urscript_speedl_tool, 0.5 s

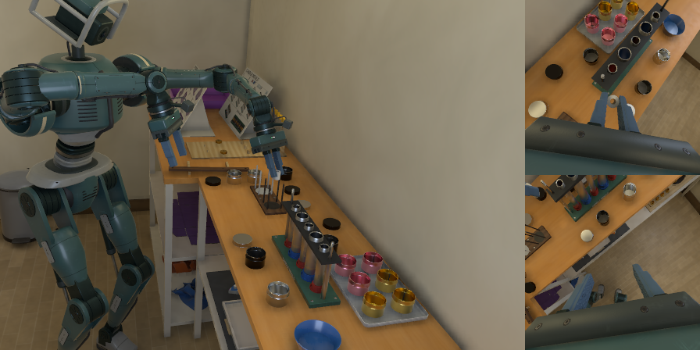R -185 515 1203, 34 94 -6, -17 0 -99, 70. L 100 596 1334, 34 87 -36, -73 1 -68, 19. Base. Camera 830, 4 41 91, 100 -9 0

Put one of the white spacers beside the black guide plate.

speedl(in_tool([0.000, 0.000, 0.000, 0.00, 0.00, 0.00]), a=5) # right
rq_move(93) # right
speedl(in_tool([0.000, 0.000, 0.000, 0.00, 0.00, 0.00]), a=5) # left
rq_move(254) # left
set_base([0.076, -0.026, 0.061])
